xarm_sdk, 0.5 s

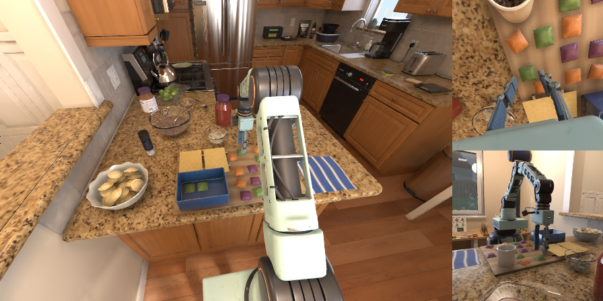R 634 -62 980, -1 0 -100, -100 -1 1, 56. Base. Camera 2 122 1554, 72 -12 -68, -16 -99 0
arm.set_servo_cartesian([634.0, -62.2, 980.2, 179.4, 0.2, -89.2])
arm.set_gripper_position(344)
base.move(0.0, 0.0, 0.0)

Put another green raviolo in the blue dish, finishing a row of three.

arm.set_servo_cartesian([633.0, -61.3, 969.1, 179.7, 0.0, -89.5])
base.move(0.0, -0.2, 0.0)
